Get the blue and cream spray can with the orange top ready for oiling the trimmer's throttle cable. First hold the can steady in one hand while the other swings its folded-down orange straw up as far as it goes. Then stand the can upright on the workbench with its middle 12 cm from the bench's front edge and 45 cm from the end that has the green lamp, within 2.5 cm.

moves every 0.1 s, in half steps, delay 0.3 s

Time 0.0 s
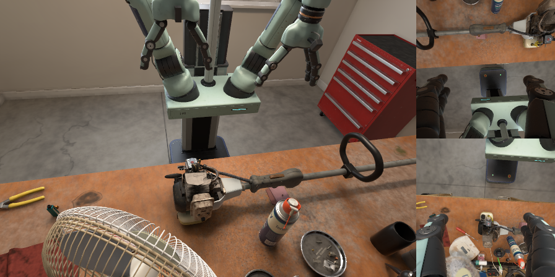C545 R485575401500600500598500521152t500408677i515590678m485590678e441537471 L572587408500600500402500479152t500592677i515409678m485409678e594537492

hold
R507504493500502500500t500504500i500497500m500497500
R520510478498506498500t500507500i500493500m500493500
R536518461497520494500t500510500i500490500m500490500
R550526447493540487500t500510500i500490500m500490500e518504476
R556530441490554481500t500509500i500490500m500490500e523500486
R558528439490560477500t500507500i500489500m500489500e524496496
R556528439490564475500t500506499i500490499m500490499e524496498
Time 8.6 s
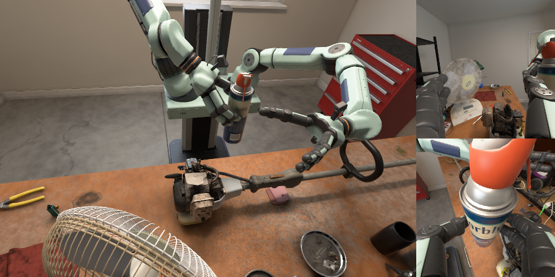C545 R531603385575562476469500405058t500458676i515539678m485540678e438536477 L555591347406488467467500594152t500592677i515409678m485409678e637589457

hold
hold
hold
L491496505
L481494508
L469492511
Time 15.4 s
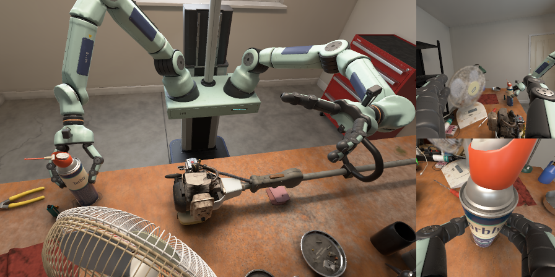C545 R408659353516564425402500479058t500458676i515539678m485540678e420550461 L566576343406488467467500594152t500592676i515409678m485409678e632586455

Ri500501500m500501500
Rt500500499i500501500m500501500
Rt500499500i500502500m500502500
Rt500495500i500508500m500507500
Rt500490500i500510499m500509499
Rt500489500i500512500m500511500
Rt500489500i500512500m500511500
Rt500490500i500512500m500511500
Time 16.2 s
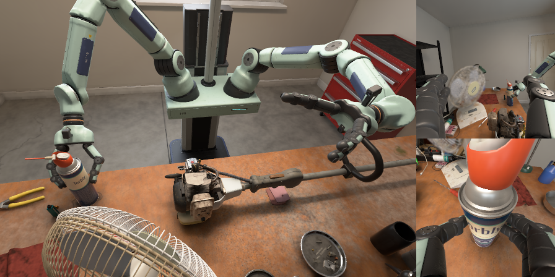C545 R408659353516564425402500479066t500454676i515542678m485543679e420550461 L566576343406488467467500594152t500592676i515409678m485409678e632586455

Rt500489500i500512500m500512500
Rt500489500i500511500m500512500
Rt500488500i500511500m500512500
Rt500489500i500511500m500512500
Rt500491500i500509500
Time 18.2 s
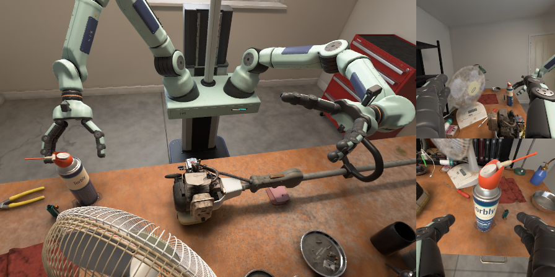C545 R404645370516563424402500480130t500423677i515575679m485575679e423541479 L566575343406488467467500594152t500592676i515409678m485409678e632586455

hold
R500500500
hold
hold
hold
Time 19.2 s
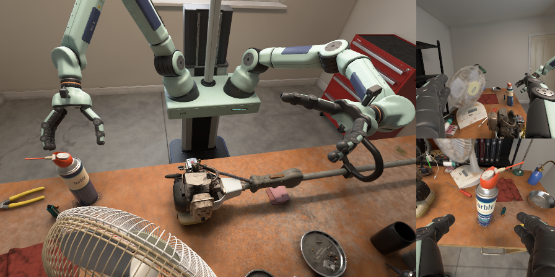C545 R403640376516564425402500479130t500423677i515575679m485575679e426538488 L566576343406488467467500594152t500592676i515409678m485409678e632586455

hold
hold
hold
hold
hold
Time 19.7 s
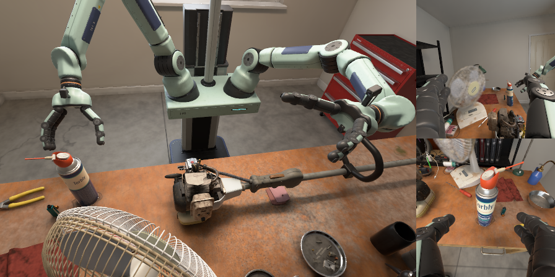C545 R403639376516564425402500479130t500423677i515575679m485575679e426538488 L566576343406488467467500594152t500592676i515409678m485409678e632586455

done
